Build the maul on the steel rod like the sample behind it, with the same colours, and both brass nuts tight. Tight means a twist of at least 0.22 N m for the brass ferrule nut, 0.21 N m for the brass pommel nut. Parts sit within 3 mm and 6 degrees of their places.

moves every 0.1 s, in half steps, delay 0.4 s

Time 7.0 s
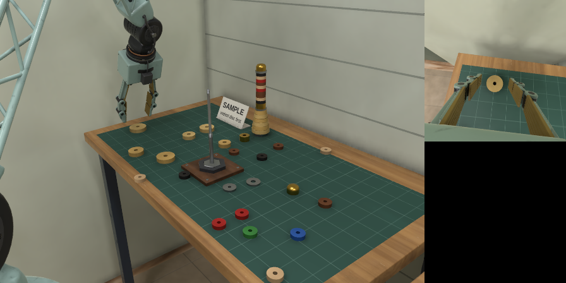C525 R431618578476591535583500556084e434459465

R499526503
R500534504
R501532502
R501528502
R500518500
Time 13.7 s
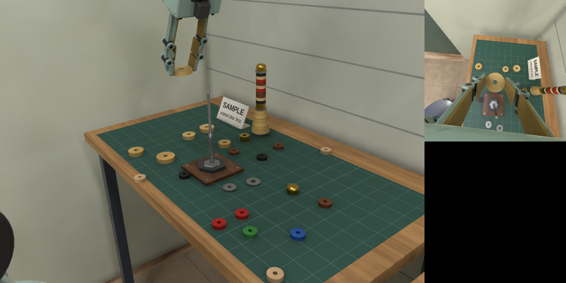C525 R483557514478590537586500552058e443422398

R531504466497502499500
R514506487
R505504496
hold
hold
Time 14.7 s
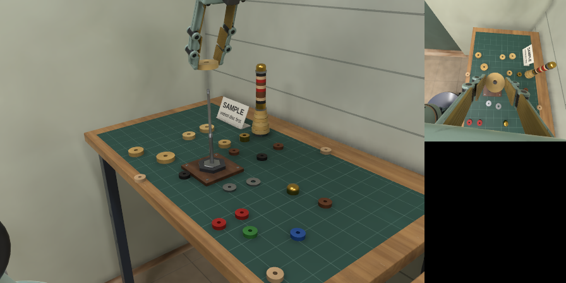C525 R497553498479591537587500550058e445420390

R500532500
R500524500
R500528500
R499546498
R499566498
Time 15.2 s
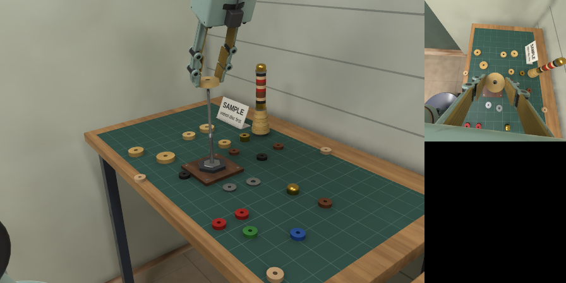C525 R498565498479590537587500550058e450423394

R501584502
R500590500
R502586499
R501574497
R499552498
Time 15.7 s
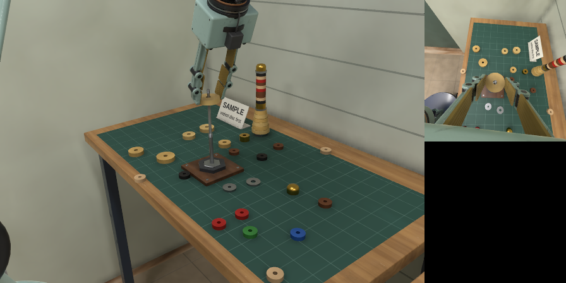C525 R498583498479590537587500550058e456426401

R499534498
R500530500
R500542500
R500566500
R500580500
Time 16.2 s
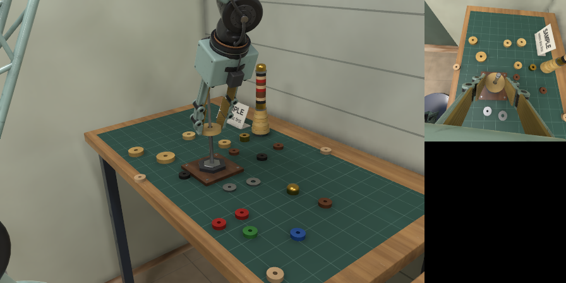C525 R498598498479590537587500550058e464432409

R500576500
R501556497
R501534497
R500518500
R500506500
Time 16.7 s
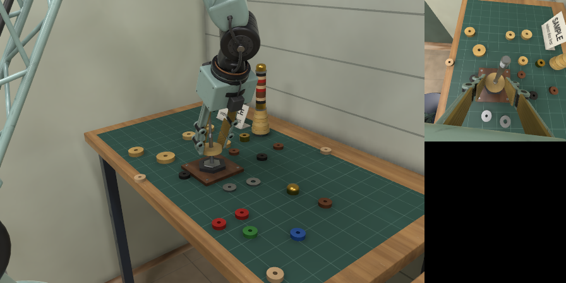C525 R498615498478590537587500550059e473440419

R500502500498500501523
hold
hold
hold
hold
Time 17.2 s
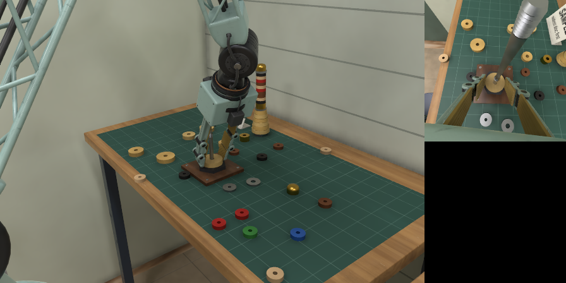C525 R498621498479591537587500550064e475442422

hold
R505498491
R513494476
R526486455
R532482439
R521482435
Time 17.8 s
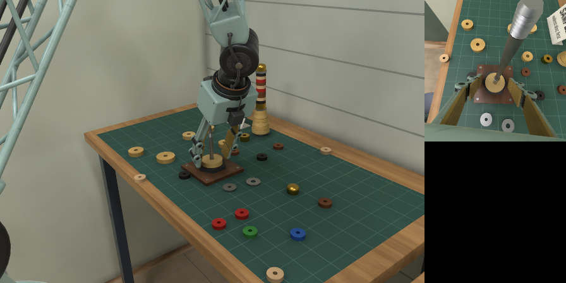C525 R498621497479591536587501550082e475442422

R498486444
R464490459497502499500
R433494474497504499500
R410496495497504499500
R405496513497506499500
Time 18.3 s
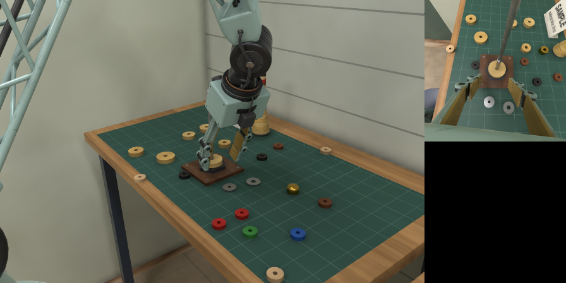C525 R503617484479590538587500549082e477438411

R407494536498506501500
R418494555499504503500
R430494574499504503500
R443494588502504504500
R456494595502504504500
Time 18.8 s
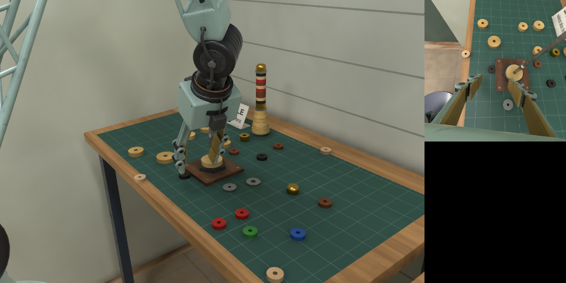C525 R483615481482591538589499545082e462432411

R465498597502504504500
R471506590503504503500
R478518576504504500500
R486524551
R495520522
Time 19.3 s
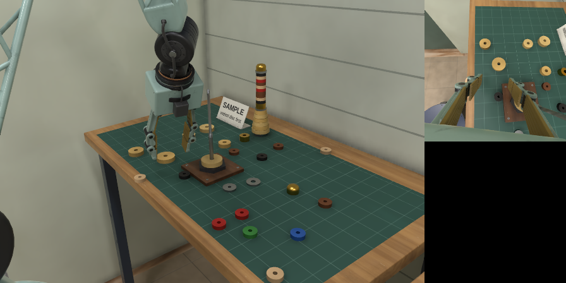C525 R467613503484591537592500540082e451434423

R502510508503502503500
hold
R503500501
hold
R501502502
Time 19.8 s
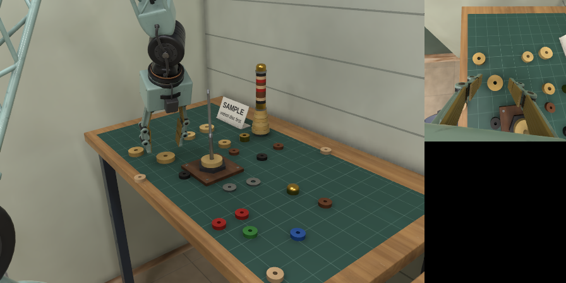C525 R462619517484591538592500538082e450439432

R500510500
R500520500
R501530502
R501534502
R500526500
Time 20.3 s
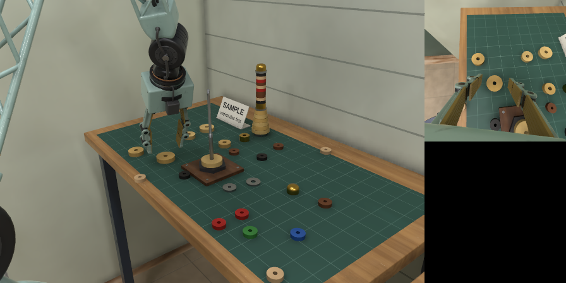C525 R462619517484591539593500538082e451439433

R499514498
hold
hold
hold
R500500500500500500466
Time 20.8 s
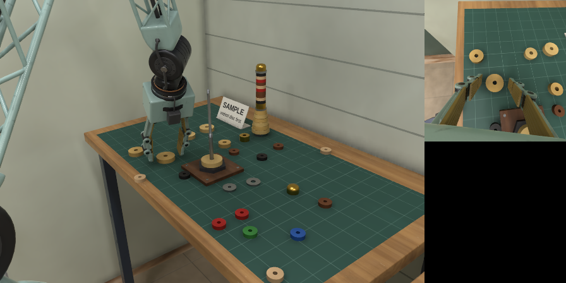C525 R462626517484591539593501538082e454443438

hold
hold
hold
hold
hold
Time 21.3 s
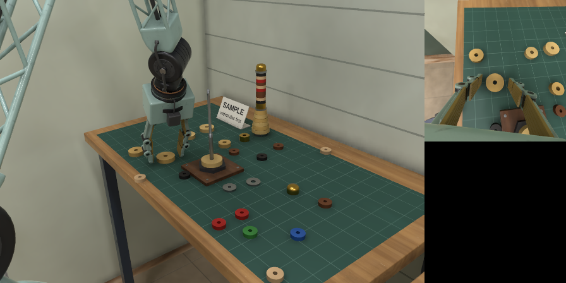C525 R462626517484591539593500538077e454443438

hold
hold
R500488500
R500472500
R504446498500498500500
R509426496500496500500
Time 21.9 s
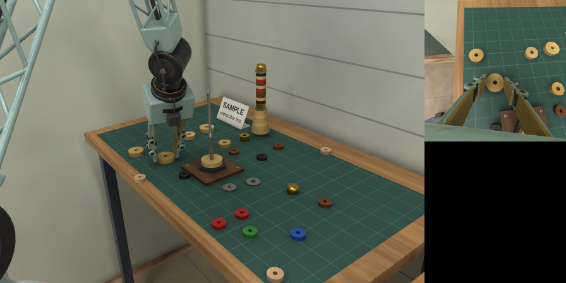C525 R462626517484591539593500538053e454443438

R520410486500494500500
R530408484500494500500
R536408482498494501500
R537408481
R539408480500496500500
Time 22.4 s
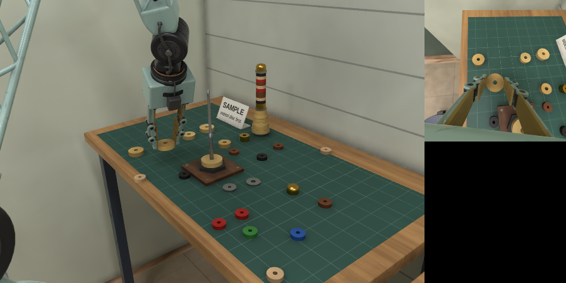C525 R465610516484591539592500540053e449435426

R539408480500496500500
R539408480498494501500
R540410477498494501500
R550418475500496500500
R558432469500496500500
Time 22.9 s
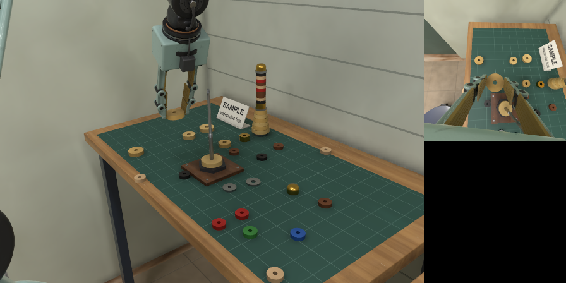C525 R475585510482591538590500544053e446425407

R567456465500494500500
R569480464500494500500
R554498473
R532504483
R515504493499500498500
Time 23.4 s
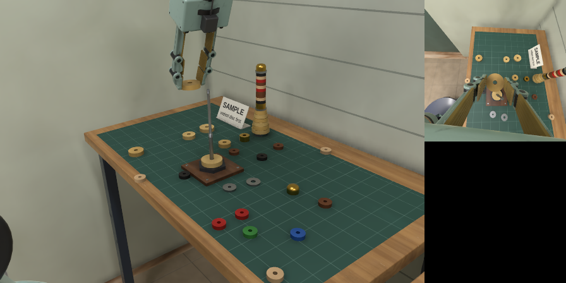C525 R489565502480591537588500548053e445422394

hold
hold
hold
R501510502
R500520500
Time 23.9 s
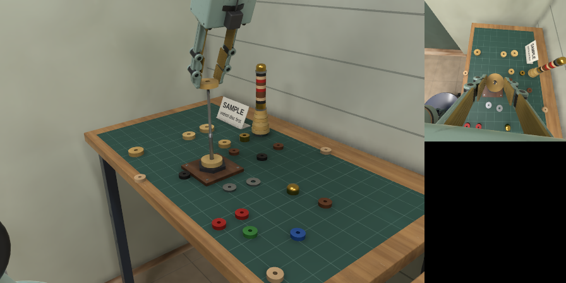C525 R498564498479591537587500549053e449422394

R500534500
R499548498
R500572500
R502588499
R502592499
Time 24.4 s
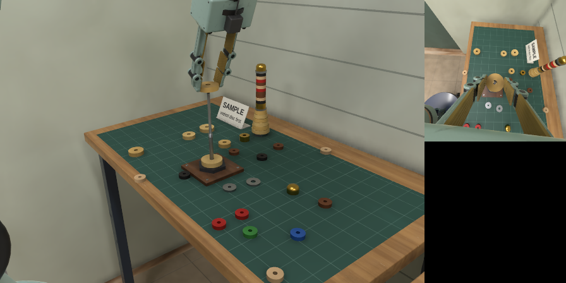C525 R497569498479591537587500550053e451423396

R500586500
R500566500
R500546500
R499532498
R500534500
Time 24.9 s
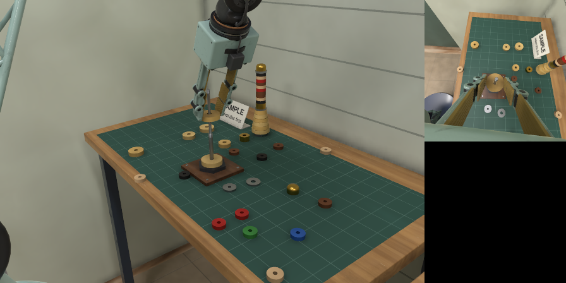C525 R498593498478590537587500550053e461430406

R500552500
R500570500
R500570500
R502556499
R499536498
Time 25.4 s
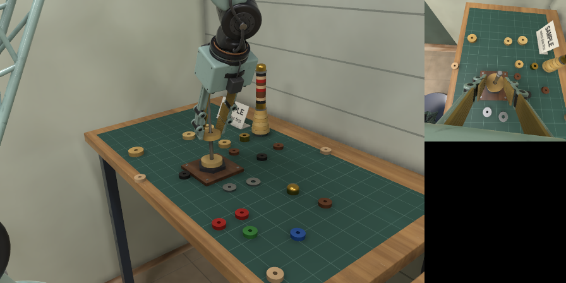C525 R498604498479591537587500550053e467434413

R499520498
hold
R500502500500500500525
hold
hold
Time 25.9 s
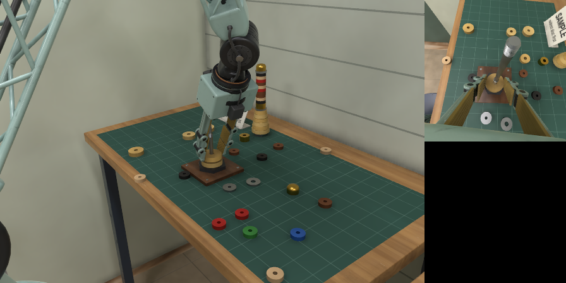C525 R498617498479590537587500550053e473441420

hold
hold
hold
hold
hold
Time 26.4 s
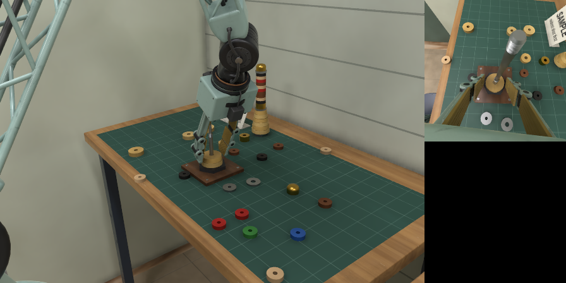C525 R498618498479590537587500550079e474441420

R508496488
R516492473
R528484452
R541482440
R549482453
R553488482497502499497
R556496527496504500500
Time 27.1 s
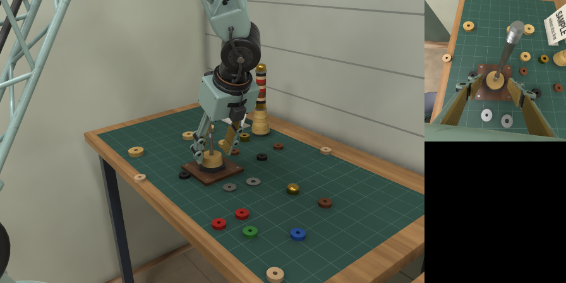C525 R501616492479590537587500549078e475439416

R558498564497504499500
R550502589497504499500
R535500601499506498500
R515500610503508497500
R496500612504508498500
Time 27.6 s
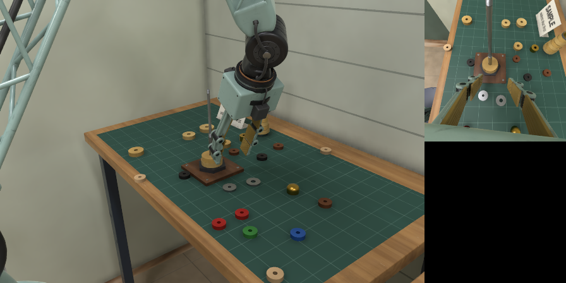C525 R514612490479590537588500548075e481441414

R478498611504508498500
R464500609505508498500
R451498604505508498500
R447498601
R445498600504506500500
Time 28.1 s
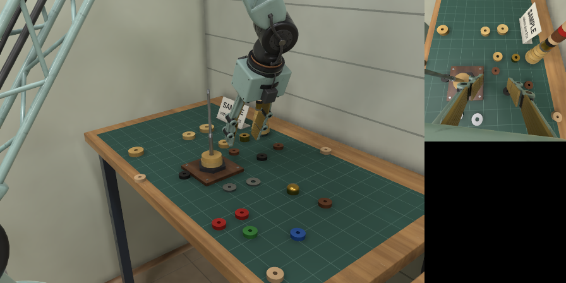C525 R519613521481591536590502543075e481450430

R442500599504506500500
R442500599504506500500
R444502598504506500500
R448512592504506500500
R453520581504506500500
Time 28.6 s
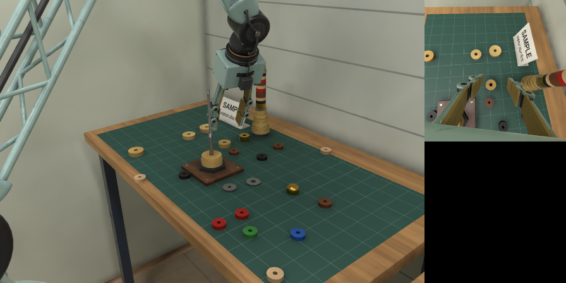C525 R507612545484591537593501538075e472455444

R470526554
R484526527506504499500
R494516507
R496506502
hold
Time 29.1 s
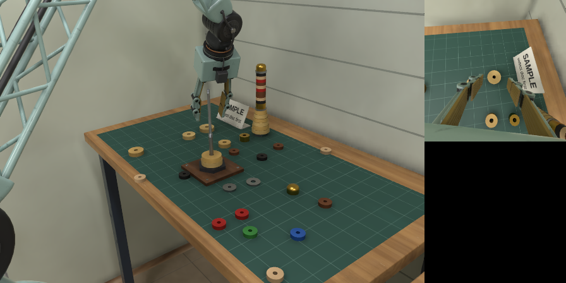C525 R494616569486592538594501533075e465463457

hold
R500510500
R500522500
R498532501
R498532501
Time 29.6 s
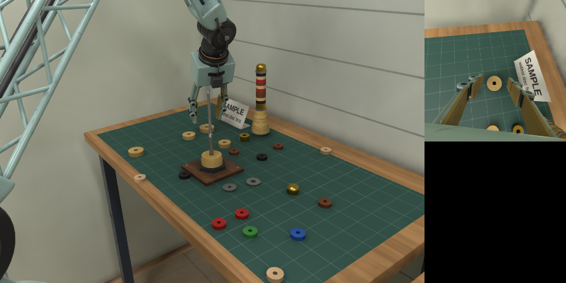C525 R493619571487591540595500532075e465463458

R500524500
R500516500
hold
R500502500
hold
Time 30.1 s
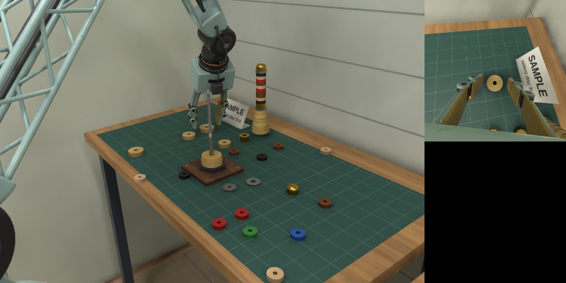C525 R493625571487591540595500532075e466467461

R500500500498500501469
hold
hold
R500500500
hold
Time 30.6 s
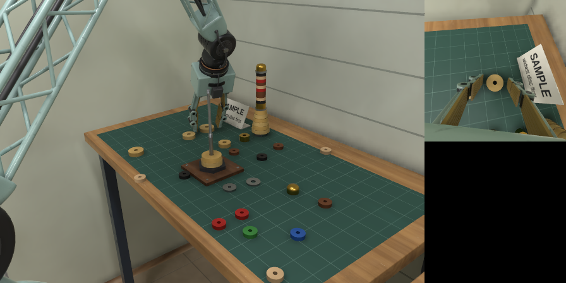C525 R493626571486591540595500532075e466467461

hold
hold
hold
hold
hold
hold
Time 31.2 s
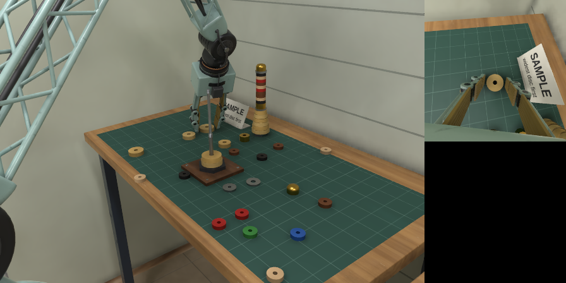C525 R493627571486591540595500532051e466467461

hold
R500486500
R499468498500498500500
R500440487500496500500
R503420472500494500500
R504412447500494500500
R505420429498494501500
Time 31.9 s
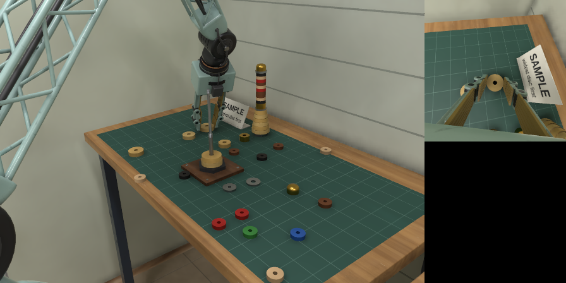C525 R493623571486591540595500532050e466466460

R505424421498494501500
R505424419496492502500
R506424418496492502500
R506426418496492502500
R506424418496492502500
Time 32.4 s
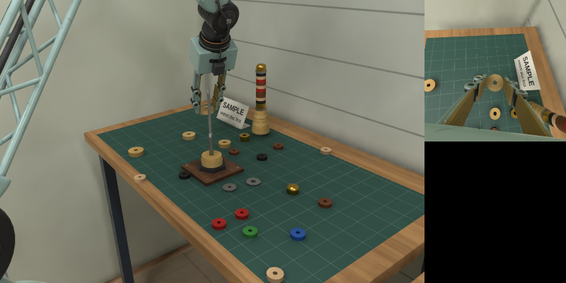C525 R494601556485590541593499537050e462449442

R506424418496494502500
R506426418495494502500
R506428418496492502500
R506436412496492502500
R506446407496492502500
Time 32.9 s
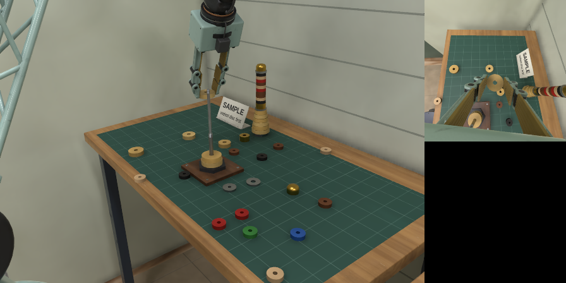C525 R495580533483590540591499542050e457434420

R507466404
R506486407494494501500
R505498429496494500500
R504504456
R502506481
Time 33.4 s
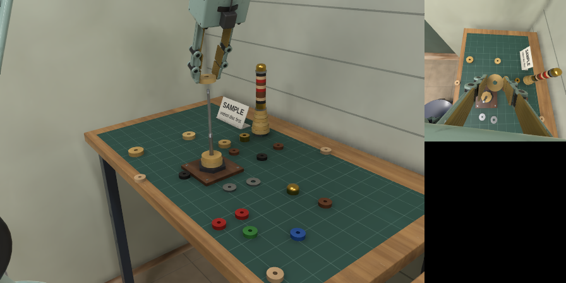C525 R497564509480590539588499547050e450424399

hold
hold
hold
R502508499
R502518499
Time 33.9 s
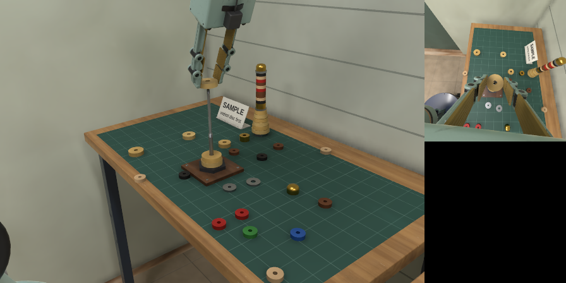C525 R497565498479591537587500549050e449422394

R500532500
R499546498
R500566500
R500582500
R500590500500500500500
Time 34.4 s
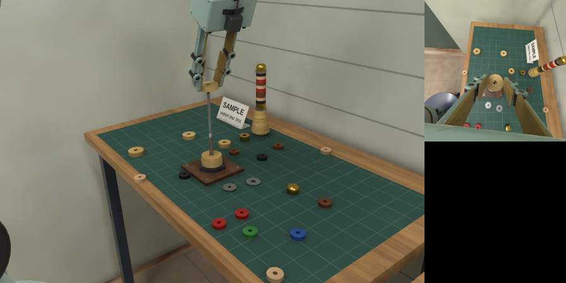C525 R498570498479591537587500550050e451423396

R502586499
R499570498
R499550498
R499534498
R500528500
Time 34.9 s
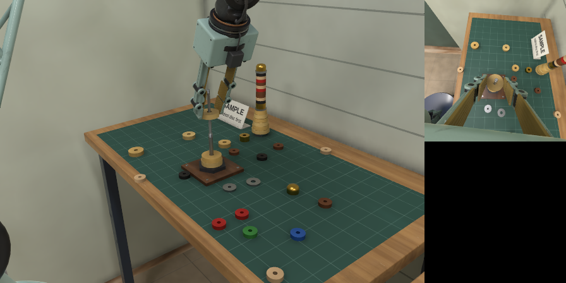C525 R498590498478590537587501550050e460429406

R500542500
R500558500
R500560500
R500552500
R502534499
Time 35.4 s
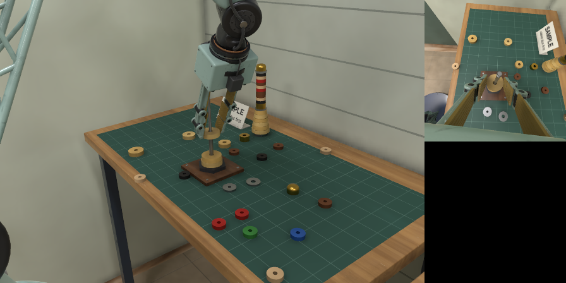C525 R498604498479591537587500550050e466434412

R500518500
R499504498
R500502500499500498523
hold
hold
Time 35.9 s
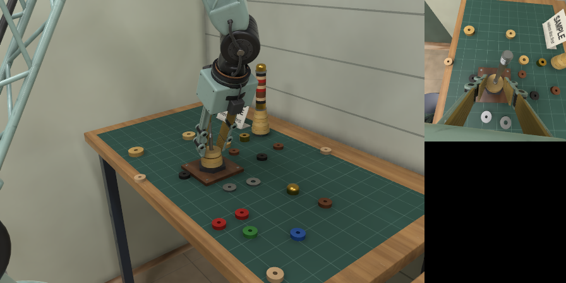C525 R498614498479590537587500550050e472439418

hold
hold
hold
R500486500
R500468500
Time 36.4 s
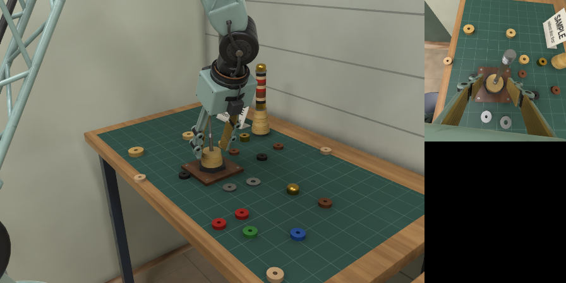C525 R498614498479591537587500550074e471439419

R499440498
R500416500
R500400500
R501396502
R500394500
R498392501
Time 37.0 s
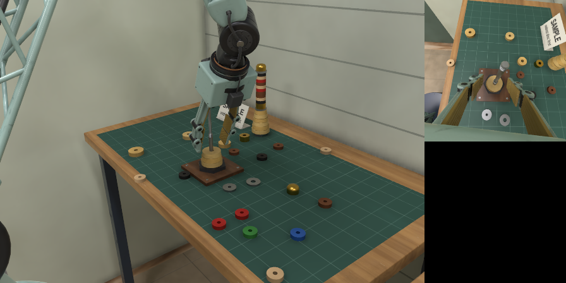C525 R498605498480591537587500549074e465433411

R499394503
R497402503
R486424508499504503500
R471448518496508502500
R446476531493514499500
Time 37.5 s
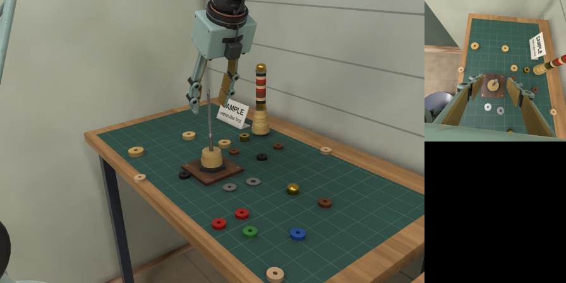C525 R497572498480591537587499549074e452424397

R427496542491518495500
R415518545489522494500
R415534545487526495500
R421556543488528497500
R429570537488526499500
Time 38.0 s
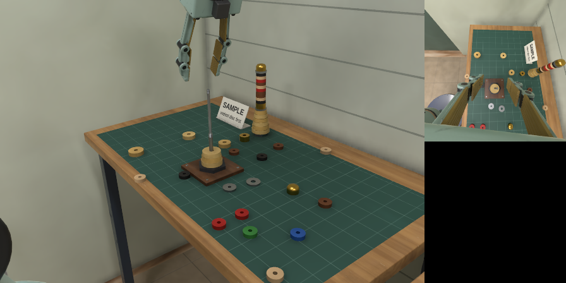C525 R489560503484593534591500542074e441420393

R436578534489526501500
R439582535489526501500
R438582533489524501500
R438582533489524501500
R438580533487526501500
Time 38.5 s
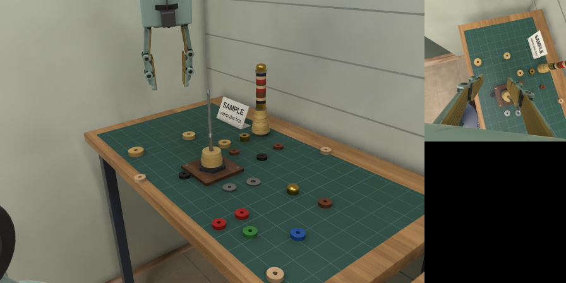C525 R466576515497597523599500515074e434424407

R436580534487526501500
R438582533488524503500
R441580529488524503500
R455576523491522504500
R468568517493518503500
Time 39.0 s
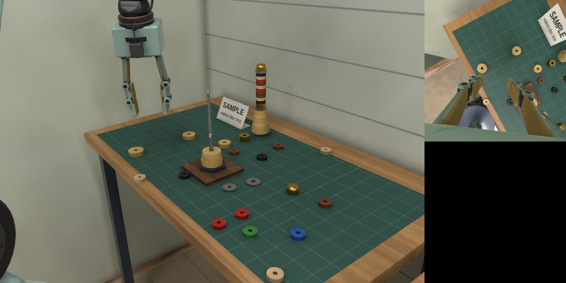C525 R450596524501599512600499493074e429434431

R484548507495514504500
R493530503499508503500
R500512500
R500504500501500502500
hold
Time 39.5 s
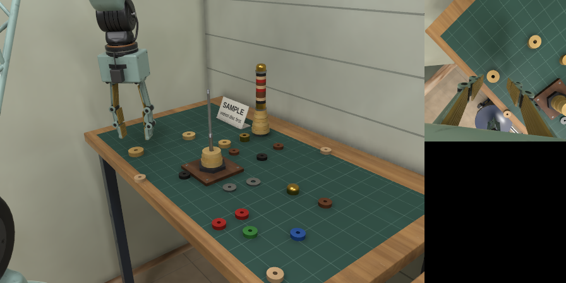C525 R437618530501600500596499472074e425446451

hold
R498510501
R499522503
R499530503
R500532500
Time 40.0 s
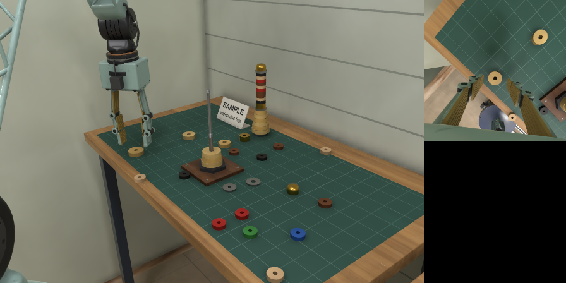C525 R437620530500600500596500470074e426447452

R500526500
R500516500
hold
hold
hold
